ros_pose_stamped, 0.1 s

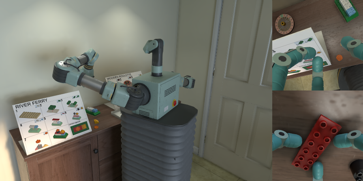R 298 -645 2, 0 0 -100, 62 78 0, 51, tips 0 -34 135, 29 17 134, -29 17 135. L 524 108 326, 49 -11 -87, -8 -99 8, 31, tips 0 48 147, 10 -6 146, -9 -5 147. Base. Camera -526 1017 728, 53 -79 -32, -83 -56 1
right_pose: {position: {x: 0.2983, y: -0.6451, z: 0.0024}, orientation: {x: 0.331, y: 0.944, z: 0.001, w: 0.002}}
right_gripper: {position: 0.0515}
right_thumb: {thumb_x: 0.0000, thumb_y: -0.0340, thumb_z: 0.1349}
right_index: {index_x: 0.0293, index_y: 0.0169, index_z: 0.1343}
right_middle: {middle_x: -0.0288, middle_y: 0.0170, middle_z: 0.1349}
left_pose: {position: {x: 0.5244, y: 0.1082, z: 0.3259}, orientation: {x: 0.965, y: -0.026, z: 0.255, w: 0.048}}
left_gripper: {position: 0.0307}
left_thumb: {thumb_x: 0.0000, thumb_y: 0.0484, thumb_z: 0.1467}
left_index: {index_x: 0.0099, index_y: -0.0062, index_z: 0.1463}
left_middle: {middle_x: -0.0087, middle_y: -0.0049, middle_z: 0.1467}
base: {forward: 0.0000, left: 0.0000, turn_left: 0.000}

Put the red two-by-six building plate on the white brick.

right_pose: {position: {x: 0.2984, y: -0.6452, z: 0.0018}, orientation: {x: 0.330, y: 0.944, z: 0.001, w: 0.002}}
right_gripper: {position: 0.0426}
right_thumb: {thumb_x: 0.0000, thumb_y: -0.0290, thumb_z: 0.1329}
right_index: {index_x: 0.0253, index_y: 0.0149, index_z: 0.1333}
right_middle: {middle_x: -0.0248, middle_y: 0.0150, middle_z: 0.1329}
left_pose: {position: {x: 0.5245, y: 0.1078, z: 0.3258}, orientation: {x: 0.965, y: -0.027, z: 0.255, w: 0.048}}
left_gripper: {position: 0.0305}
left_thumb: {thumb_x: 0.0000, thumb_y: 0.0481, thumb_z: 0.1467}
left_index: {index_x: 0.0097, index_y: -0.0062, index_z: 0.1462}
left_middle: {middle_x: -0.0083, middle_y: -0.0047, middle_z: 0.1466}
base: {forward: 0.0000, left: 0.0001, turn_left: 0.000}
